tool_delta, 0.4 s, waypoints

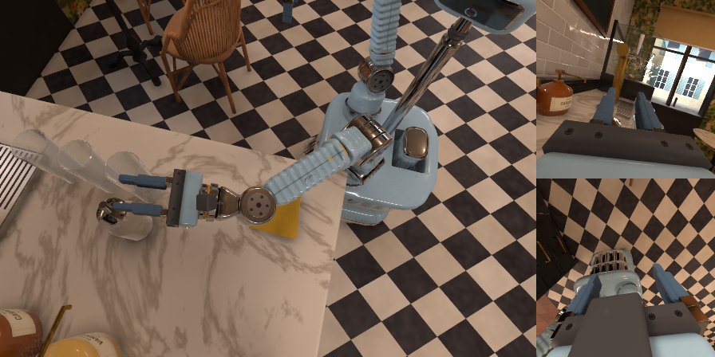R 80 692 906, 0 100 0, 25 0 97, 94. L -239 458 157, -96 -27 3, 6 -10 99, 36. Camera 1581, 0 93 37, 100 0 0

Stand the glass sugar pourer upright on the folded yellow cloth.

R500499500 L496494505501498504496
